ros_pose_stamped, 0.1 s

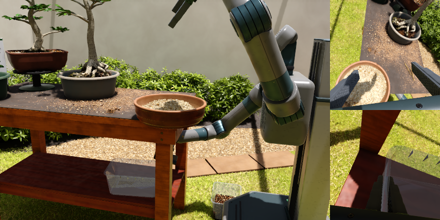R 633 -8 378, 13 58 -80, 96 12 24, 12. L 533 166 1243, 61 -29 -74, 10 -90 44, 128. Camera 276 1392 1203, 22 -94 -27, -97 -23 2
right_pose: {position: {x: 0.6331, y: -0.0078, z: 0.3778}, orientation: {x: -0.603, y: -0.733, z: -0.280, w: 0.143}}
right_gripper: {position: 0.0115}
left_pose: {position: {x: 0.5332, y: 0.1658, z: 1.2429}, orientation: {x: 0.925, y: 0.117, z: 0.304, w: 0.197}}
left_gripper: {position: 0.1280}

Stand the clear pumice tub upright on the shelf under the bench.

right_pose: {position: {x: 0.6343, y: -0.0083, z: 0.3778}, orientation: {x: -0.603, y: -0.733, z: -0.279, w: 0.143}}
right_gripper: {position: 0.0515}
left_pose: {position: {x: 0.5332, y: 0.1656, z: 1.2429}, orientation: {x: 0.925, y: 0.117, z: 0.304, w: 0.197}}
